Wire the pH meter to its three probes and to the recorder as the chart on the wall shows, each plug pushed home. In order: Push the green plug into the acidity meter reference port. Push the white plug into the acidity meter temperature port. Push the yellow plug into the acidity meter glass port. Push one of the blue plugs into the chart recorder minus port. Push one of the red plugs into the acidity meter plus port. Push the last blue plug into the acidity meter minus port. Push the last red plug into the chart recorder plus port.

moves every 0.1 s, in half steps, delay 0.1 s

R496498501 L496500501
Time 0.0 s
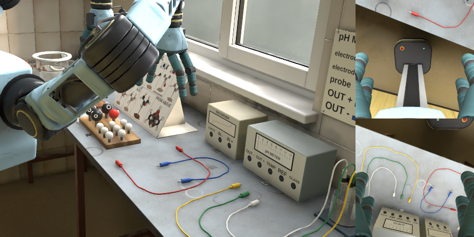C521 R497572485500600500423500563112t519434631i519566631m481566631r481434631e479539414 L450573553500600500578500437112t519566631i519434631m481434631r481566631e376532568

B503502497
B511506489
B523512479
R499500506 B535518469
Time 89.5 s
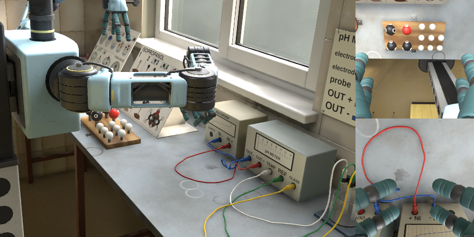C521 R521629575503600501448500585037t519473611i519526611m481527611r481473611e515577498 L449573638500600500552500414112t519566631i519434631m481434631r481566631e380548653

hold
R496496497498500502500
hold
hold
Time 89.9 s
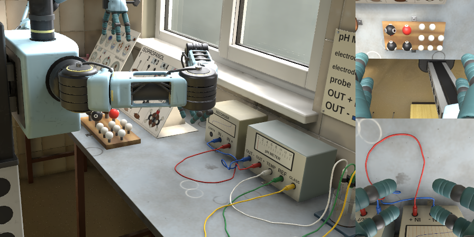C521 R519628574501600500448500585037t519473611i519526611m481527611r481473611e515576497 L449573638500600500552500414112t519566631i519434631m481434631r481566631e380548653

R500500498
hold
hold
hold
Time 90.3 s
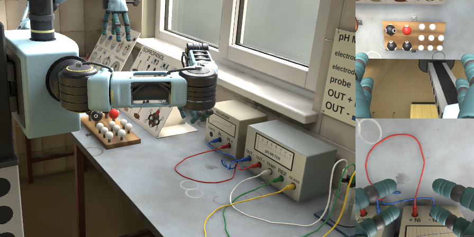C521 R519628574501600500448501585037t519473611i519526611m481527611r481473611e515576497 L449573638500600500552500414112t519566631i519434631m481434631r481566631e380548653

hold
hold
hold
hold
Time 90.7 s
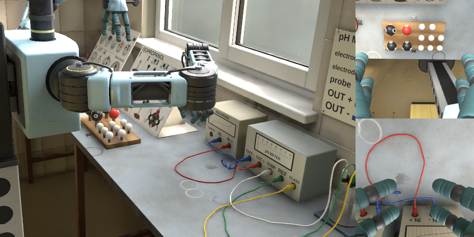C521 R519628574501600500448501585037t519473611i519526611m481527611r481473611e515576497 L449573638500600500552500414112t519566631i519434631m481434631r481566631e380548653

done
